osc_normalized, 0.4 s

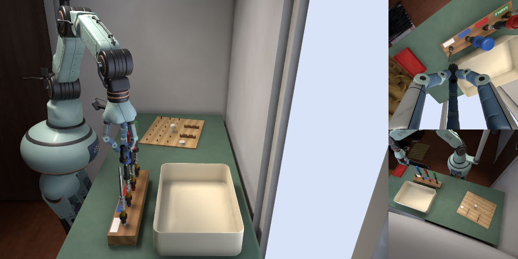R 337 -475 347, 0 0 -100, 86 51 0, 12, tips 0 -13 146, 11 7 146, -14 8 146. Base. Camera 525 -1290 776, 3 91 -41, 100 -2 3

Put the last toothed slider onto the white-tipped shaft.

[-0.027, -0.055, 0.002, 0.000, 0.000, 0.000, 1.00, 0.000, 0.000, 0.000, 0.000, 0.000, 0.000, 0.000, 0.000, 0.000, 0.000, 0.000, 0.000]
